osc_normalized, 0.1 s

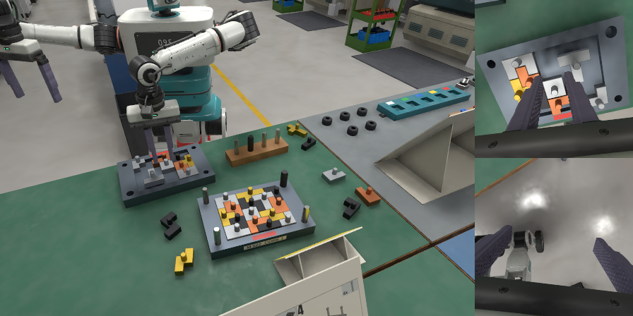R 360 -371 218, 0 0 -100, -26 -97 0, 128. L 527 25 98, 1 0 -100, 27 -96 0, 34. Base. Camera 1211 239 638, -78 0 -63, 2 100 -2

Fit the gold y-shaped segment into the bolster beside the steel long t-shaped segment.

[0.000, 0.000, 0.000, 0.000, 0.000, 0.000, -1.00, -0.076, 0.143, 0.021, -0.001, 0.011, 0.005, 0.47, 0.000, 0.000, 0.000]
